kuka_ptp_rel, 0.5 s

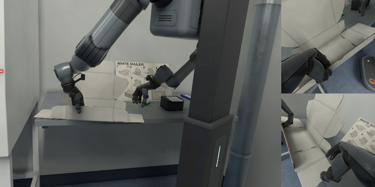R joints 19 52 -94 113 -27 -66 126, 337 -89 891, 8 20 -98, 98 -20 4, 50, tips 17 14 124, 27 80 125, 6 80 125, -16 80 121. L joints 17 31 -34 78 59 -63 -26, 487 191 854, -34 4 -94, -60 76 25, 0, tips 17 -42 121, 24 -57 124, 6 -57 123, -13 -55 121. Torso joints 871. Base. Camera -470 831 1224, 64 -73 -22, -74 -67 8

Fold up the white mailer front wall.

R: PTP_REL {A1 0.41, A2 3.14, A3 1.83, A4 -3.55, A5 0.29, A6 3.71, A7 6.92}
R: GRIP(46.5)
R: SET_thumb({thumb_x 0.0, thumb_y -2.0, thumb_z 0.0})
R: SET_index({index_x -0.5, index_y 1.0, index_z -0.2})
R: SET_middle({middle_x 0.0, middle_y 0.2, middle_z -0.2})
R: SET_ring({ring_x 0.5, ring_y -2.4, ring_z 0.0})
L: PTP_REL {A1 5.83, A2 -5.53, A3 -2.95, A4 -6.26, A5 -1.83, A6 0.64, A7 1.28}
